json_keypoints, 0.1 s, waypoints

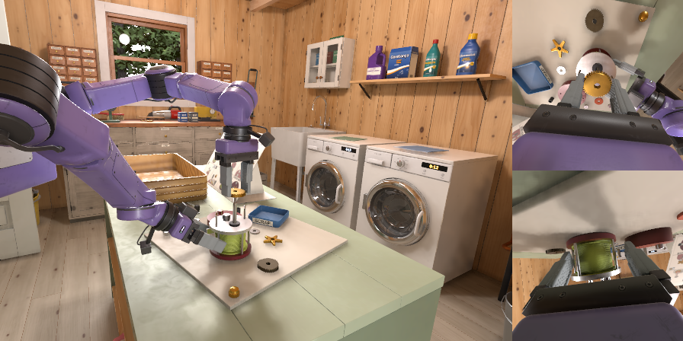R 492 203 51, 66 49 -56, -60 80 0, 94. L 553 208 183, 0 -1 -100, -71 -71 0, 48. Base. Camera 651 -466 394, -7 97 -23, 100 8 4
{"right": {"points": [412.6, 143.9, 119.0, 526.2, 157.3, 51.4, 458.2, 248.8, 51.3]}, "left": {"points": [553.3, 209.0, 302.8, 529.4, 184.0, 182.9, 577.4, 232.3, 182.6]}, "base": [0.0, 0.0, 0.000]}

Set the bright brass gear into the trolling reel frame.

{"right": {"points": [412.6, 143.8, 119.2, 526.2, 157.2, 51.7, 458.2, 248.6, 51.6]}, "left": {"points": [552.9, 208.9, 303.8, 532.6, 187.8, 183.9, 573.6, 228.9, 183.7]}, "base": [0.2, 0.0, 0.001]}
